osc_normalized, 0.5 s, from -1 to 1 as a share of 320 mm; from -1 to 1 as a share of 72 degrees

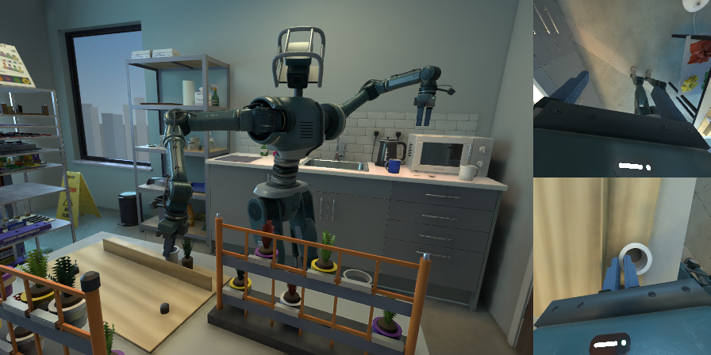R 4 -596 60, -18 -14 -97, -59 81 0, 9. L 419 405 485, 0 0 -100, 0 -100 0, 110. Base. Camera 759 -928 482, -68 70 -22, 71 70 3

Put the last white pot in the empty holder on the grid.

[0.031, 0.043, 0.166, 0.021, 0.039, 0.028, 0.89, 0.000, 0.000, 0.000, 0.000, 0.000, 0.000, -1.00, 0.000, 0.000, 0.000]
